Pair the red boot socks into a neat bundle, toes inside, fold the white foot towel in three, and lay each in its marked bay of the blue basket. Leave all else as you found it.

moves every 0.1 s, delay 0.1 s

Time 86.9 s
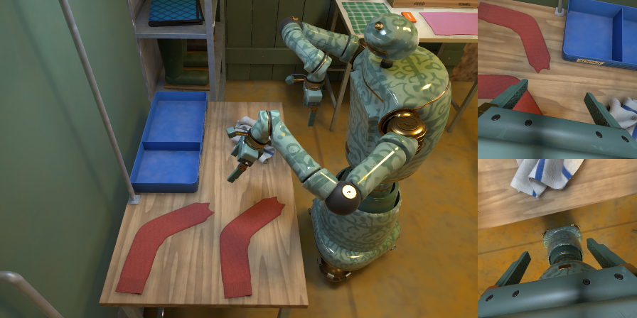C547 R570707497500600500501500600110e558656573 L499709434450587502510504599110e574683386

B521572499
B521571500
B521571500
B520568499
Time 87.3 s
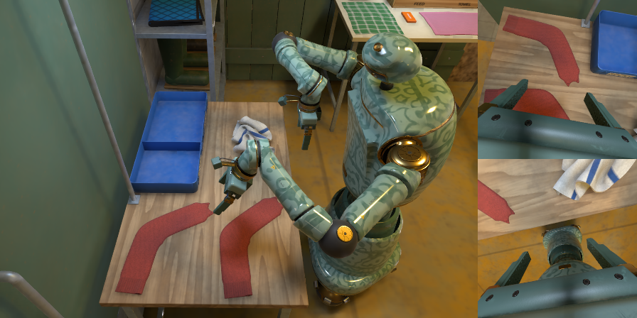C547 R561707471500600500501500600110e549656542 L490709407450587501511504599110e564683355

B520568499
B519565499
B518562500
B518560499
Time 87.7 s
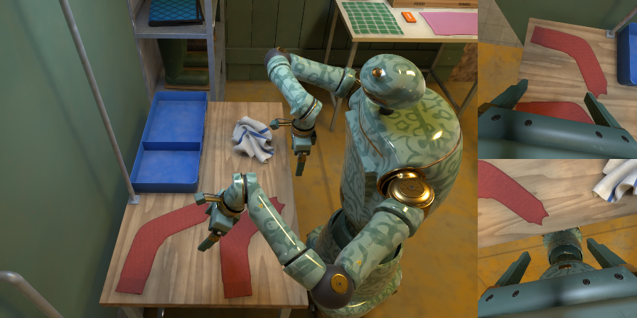C547 R551707438500600500502500600110e540656513 L480709375450587502511504599110e555683327

B517558499
B515554500
B514550500
B514546499
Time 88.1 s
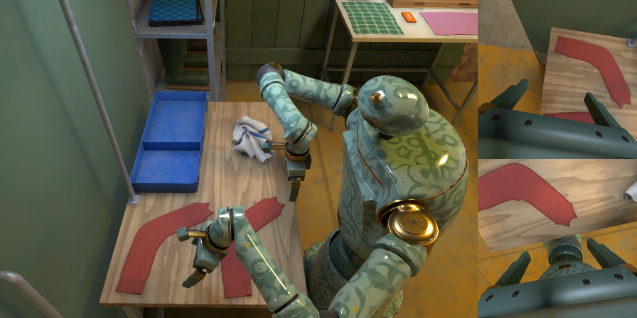C547 R544707414500600500502500600110e532656488 L472709351450587502511504599110e547683302

B513541499
B511537500
B509532500
B508528500
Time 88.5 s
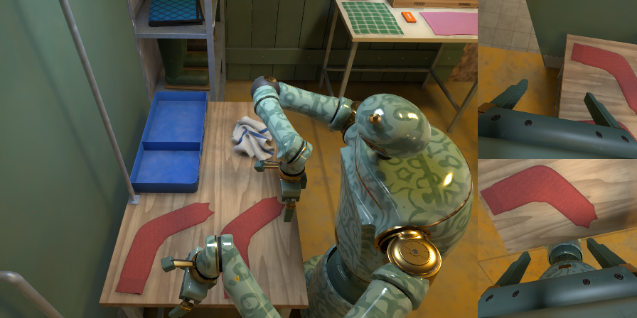C547 R539707398500600500502500600110e527656470 L467709336450587502511504599110e541683284

B507523500
B505518500
B503512499
B502506499
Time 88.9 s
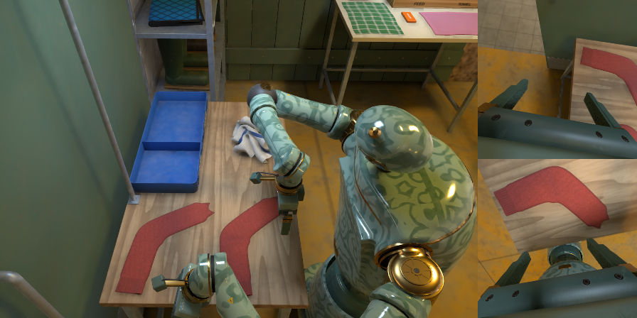C547 R536707388500600500502500600110e524656460 L464709325450587502511504599110e538683273

hold
hold
hold
hold
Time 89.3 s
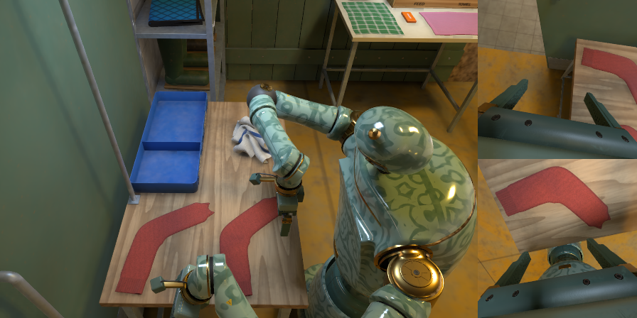C547 R535707387500600500502500600110e523656458 L464709324450587502511504599110e537683272

hold
hold
R493501504500504500496 L496501503500500500495
R485504509499510500485 L491503507501500500483
R472508515499518501500 L484507513502501500500
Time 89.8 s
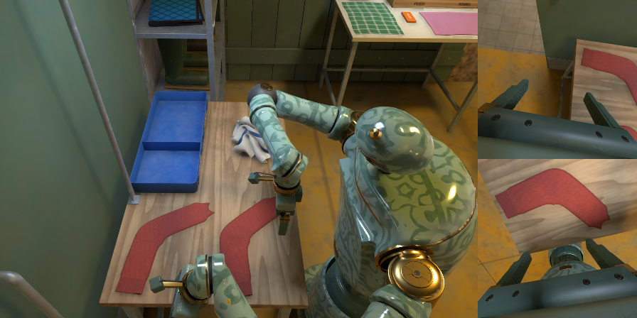C547 R533708388500600500507500600095e523657459 L462709325450587502511504599095e537683273

R462510520499524501488 L478509517503501501486
R456512524499527501500 L475510520503501501500
R453513526498529501488 L473511521503501501487
R452513526498530502500 L472511521503501501500
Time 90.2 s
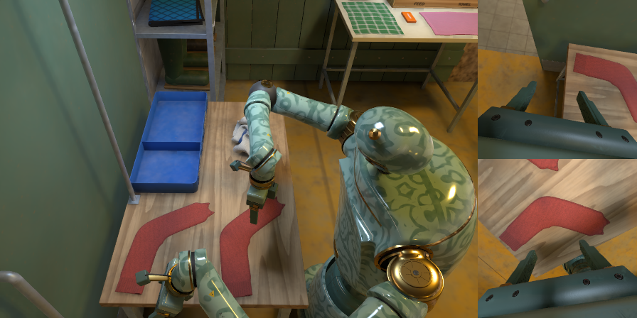C547 R516713398499600498541502591071e525660469 L453713333450586507513500599067e531686280

R451512525499530502488 L472511521503501501486
R452513525499530502500 L473511521503501501500
R452514525498529502494 L473512521503501501493
R455517524499524501500 L473515521
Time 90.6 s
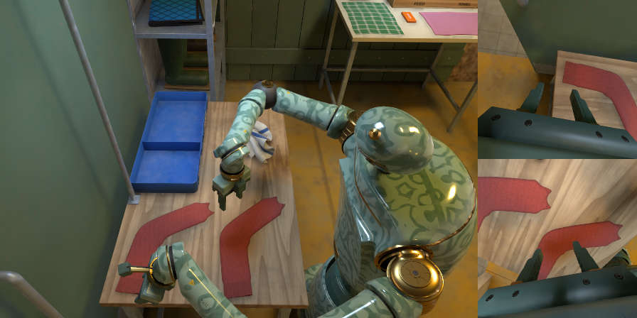C547 R496718410496600497577505564053e527666477 L441719342450586511514495599045e525689292

R459520521499518501500e499517501 L473519520502500501500
R466524517499511501500 L475523519
R473526514 L478525517
R481522510500501501500 L484521513
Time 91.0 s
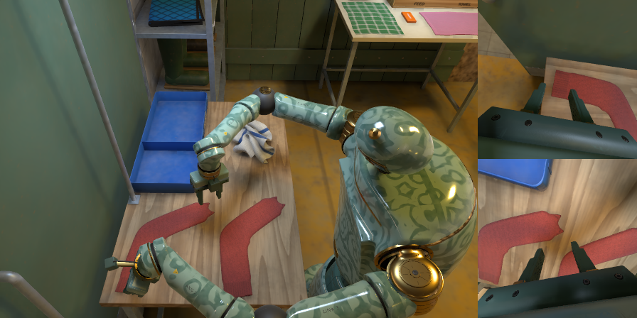C547 R479728419495600497589506544053e527672478 L430728351451586514514493599045e520690307

R489514505 L490514508
R495506501 L495506503
hold
hold
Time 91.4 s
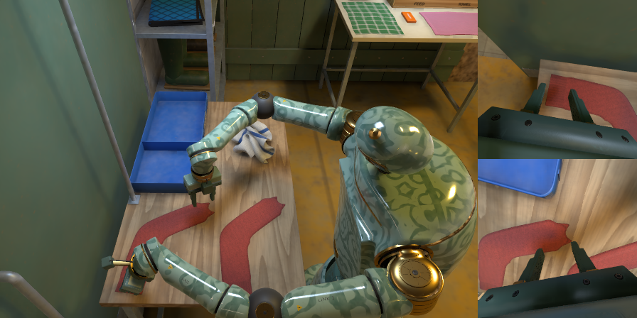C547 R475734421494600497589507544053e527676477 L426734354450586513514493599045e519691317

R501499500
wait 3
R501498500
hold
hold
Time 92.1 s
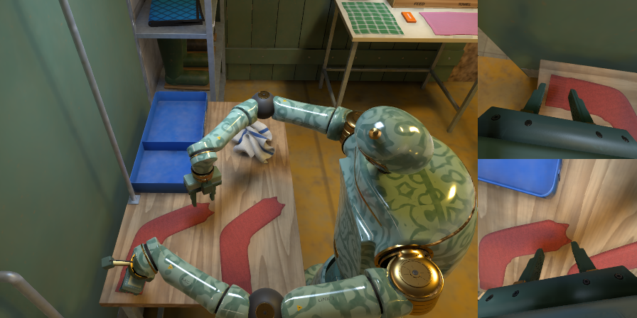C547 R475733421494600497589507544053e527676477 L426734354450586514514493599045e519691317

hold
R500506500 L501506500
R500514501 L501513500
R499521502 L501520500
R498524503 L501522500
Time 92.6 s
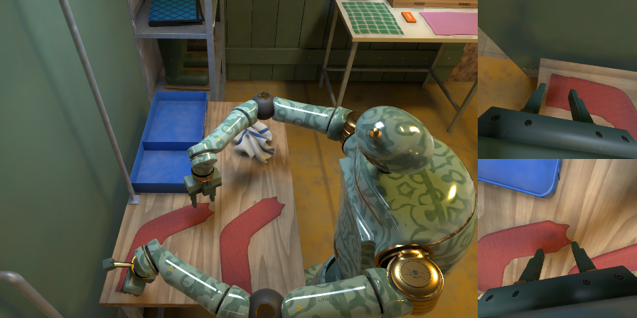C547 R475736422494600497589507544053e527677477 L426737354450586514514493599045e519693317

R498522502 L502520500
R500518501 L501515500
R501512500 L501509500
R501508500 L501505500
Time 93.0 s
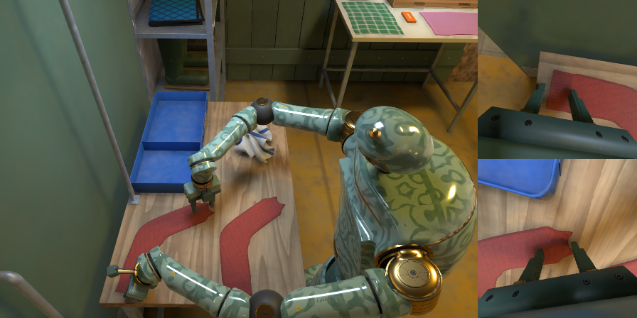C547 R474746423494600497589507544053e527683477 L426745354450586514514493599045e520696318

R500503500
L500501500
hold
hold
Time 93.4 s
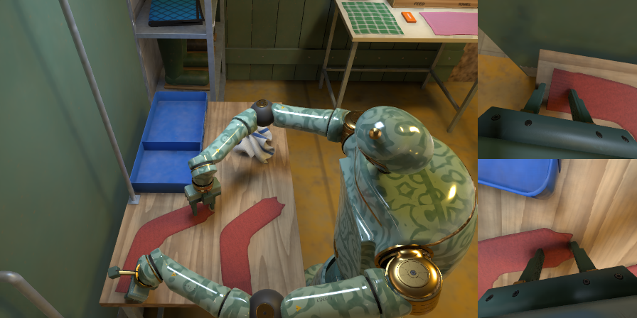C547 R474748423494600497589507544053e527684477 L426747354450586514514493599045e520697318

hold
hold
R500502500 L500503500
R500504500 L500505500
hold
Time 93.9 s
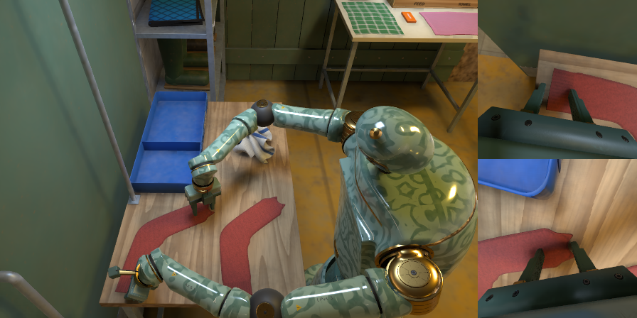C547 R474748423494600497589507544053e527684476 L426747354450586513514493599045e520697319

hold
R500503500 L500504500
R500503500500500500486 L500504500500501500488
R497503498500500499500 L501503502
R493502496500500499490 L501503506499500499482
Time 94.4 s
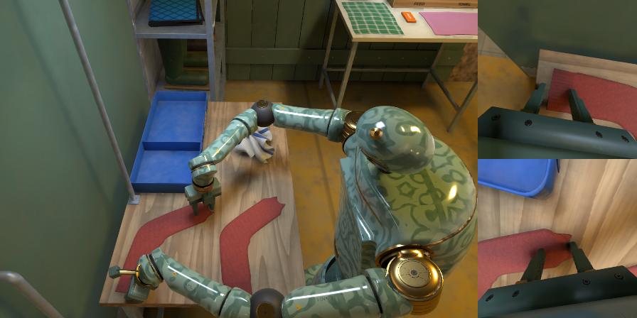C547 R474749423494600497589506544048e527684476 L426747354449585513514493599045e520697319

R492502495501500499490 L501503508498500499500
R494502496501500499490 L501503507498500500490
R493502496501500498490 L501503507498500500500
R493502496501500498490 L501503506498500500494
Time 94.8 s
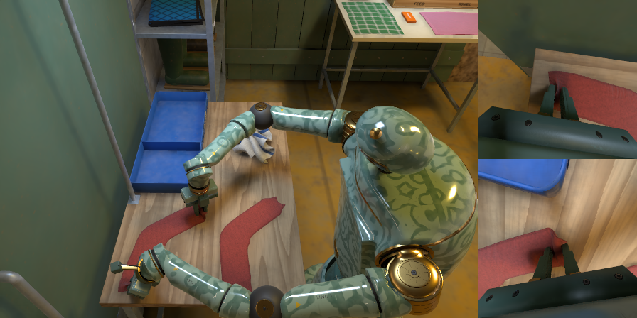C547 R471749421496600498590504544020e525684472 L426747356449585511515496599012e520697321

R493502497501500498490 L501503507498500500494
R494502497501500498495 L501503507498500500500
hold
L501503502499500499500
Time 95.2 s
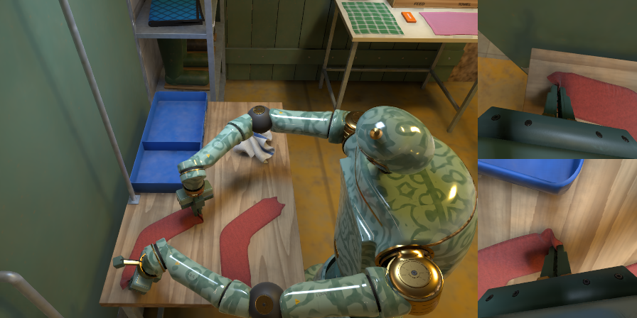C547 R469749420499600500590501544003e523683467 L427747359448585508514499599004e520697323

hold
hold
R500503500500499499490
R500502500 L501502501
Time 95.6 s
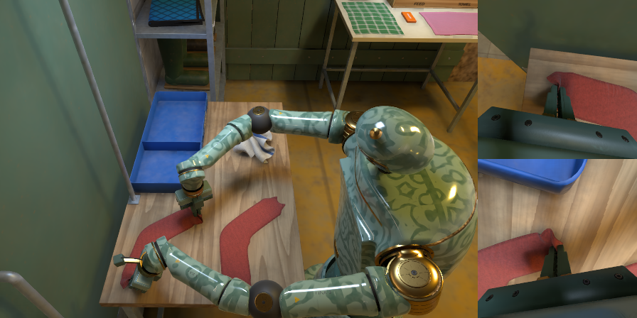C547 R468749420499600500590501544003e523683466 L427747359449585507514500599004e520696323

R501497500500500500500 L502497501
R503489501 L504490501
R506476501 L506477500
R510466500 L510466501e498489482
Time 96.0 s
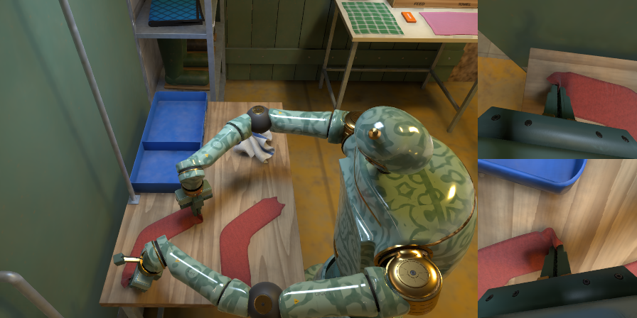C547 R469747420500600500590500544003e523682467 L427745359449586507514500599004e520696322

R516462500 L516463500e499488478
R521463502 L521465501e501490476
R531468502501499500500 L531469501501500498500
R540476503 L542476501500498495500
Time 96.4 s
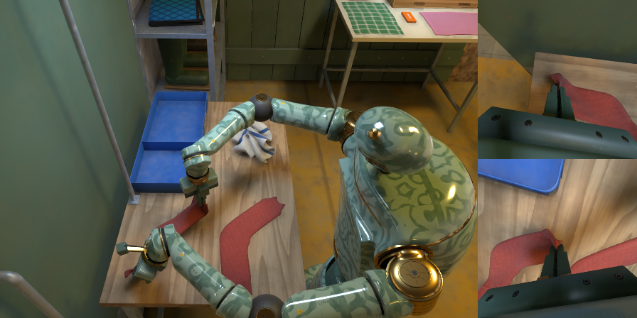C547 R475731420499600499590501544003e525673473 L433730359449585507514500599004e519692312

R544484505500497499500 L551485500500496490500
R544491508500494499500e513499525 L556493500500494486500
R543496509500493499500 L558498500500493482500
R543499509500492499500 L559500499500492479500
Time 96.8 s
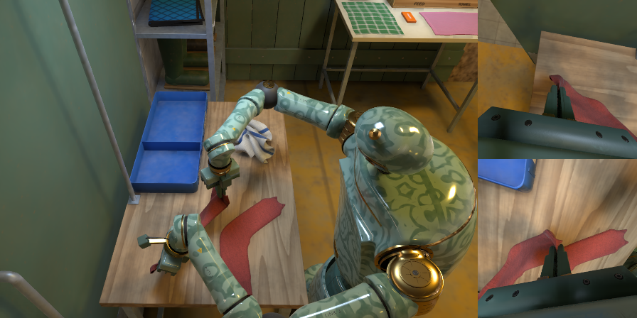C547 R492724421499600500587501549003e530670484 L454723359459591505509499600004e521690302

R542499509500492499500 L559501499500491478500
R542501509501492499500 L559502499500491479500
R540506507501493500500 L554507499500493482500
R537512505500495500500 L548513498500495485500
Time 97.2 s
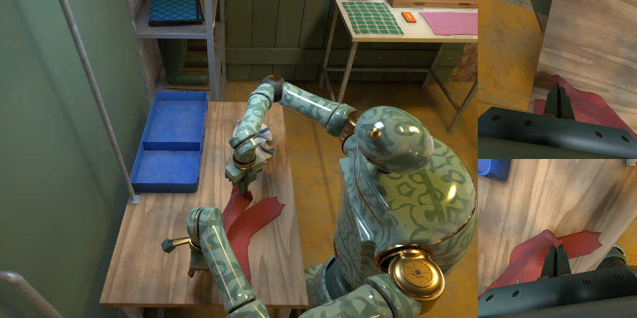C547 R510724425500600500581500558003e536670493 L479723358486599501497499600004e522684296

R533520503500497499500 L539521499500497491500
R529527501 L532528499500498495500
R522530498 L525531498
R517530497 L519530498
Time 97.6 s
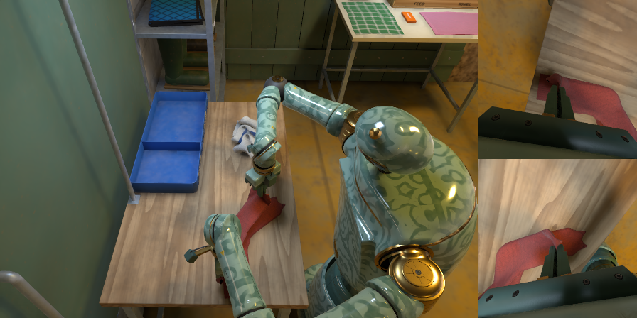C547 R523730426500600500578500562003e539675496 L494730357498600500492500600004e525685291

R512527497 L513528498
R508523498499500500500 L508524498
R504516498 L504517498
R503509500500500500523 L502509498500500500518
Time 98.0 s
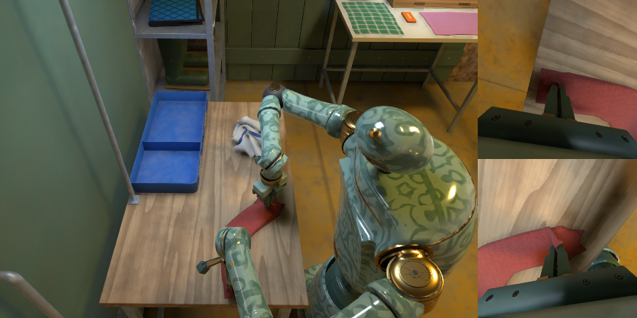C547 R530744424500600500578500562003e539682496 L502744356500600500491500600004e527693289

R506503503499500502500 L502503495502500500500
R510500507497500503537 L501500490504500501526
R511499510497500504500 L502499488504500501500e512508484
R511499509497500503500 L502499488504500501500
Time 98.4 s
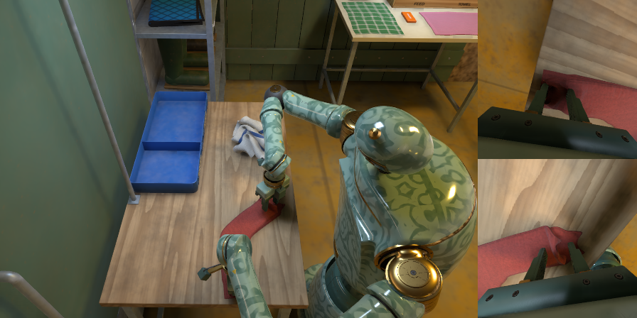C547 R533747426498600498578503562051e542684499 L502746353500600503491497600044e530695285

R507500506498500502500 L501500492
hold
hold
hold
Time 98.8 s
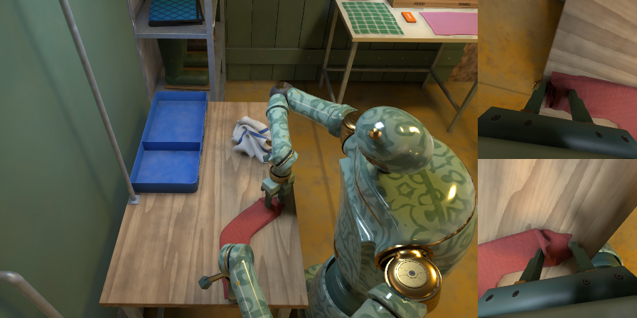C547 R536746428495600495578507562052e546684503 L502746350499600507491493599044e533697281

hold
hold
R501504501500500500505 L501504499500500500504
R502508501 L501508499
R502506501 L501507499
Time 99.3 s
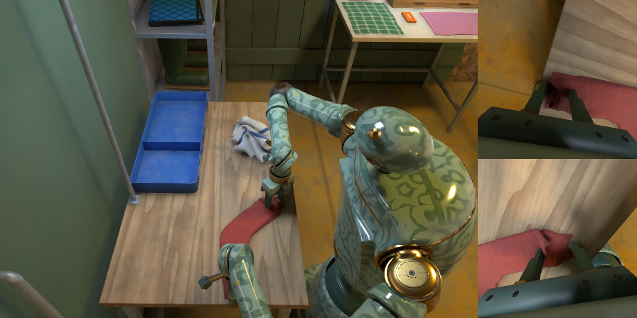C547 R536747428495600495578507562053e546684503 L502747350499600507491493599047e533697281

R501502500 L501505499500501499500
hold
hold
hold
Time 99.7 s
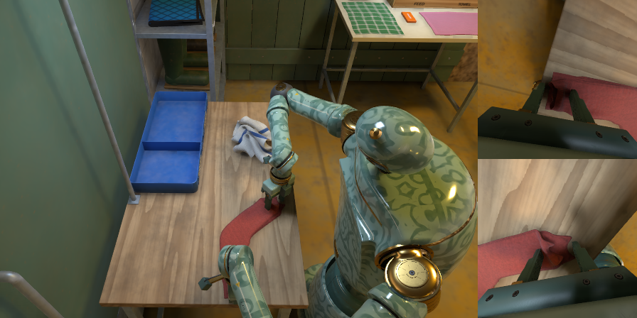C547 R536749429495600495578507562057e546685503 L502747350499600507492493599048e534698281

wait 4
R497501498501500499486 L500505502499500500488
R495501495502500499472 L500505505498500500476
R493501494501500498500 L499504506497500499500
R494501495501500498490 L500505505497500499490
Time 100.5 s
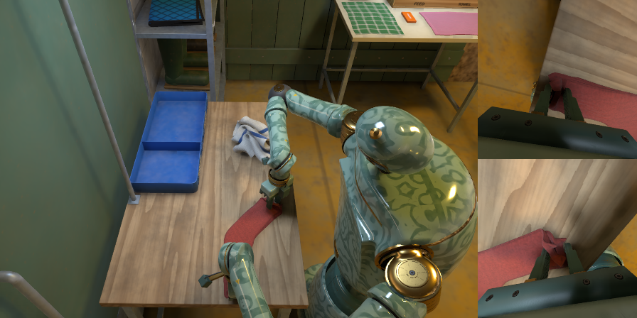C547 R535749427496600497578505562029e544685501 L502747351499600506492494599024e533698282

R494502495502500498490 L500505507497500499490
R494502495502500498490 L500505507497500499493
R493503495502500498491 L499505507497500499493
R494503495501500498495 L500505506497500500500
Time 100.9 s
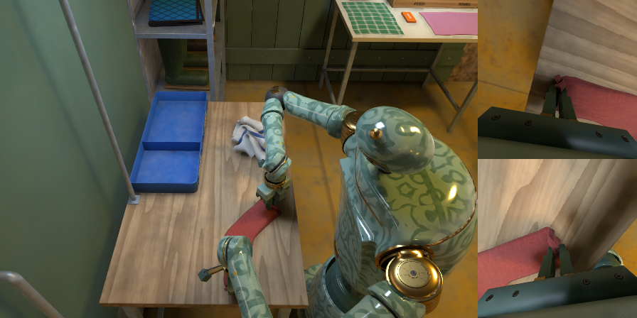C547 R533749425498600499578502562009e541685498 L502747354500600503491497600007e530696286

R495503497501500498495 L500505505
R498503499
R499503500500500500500
hold
hold
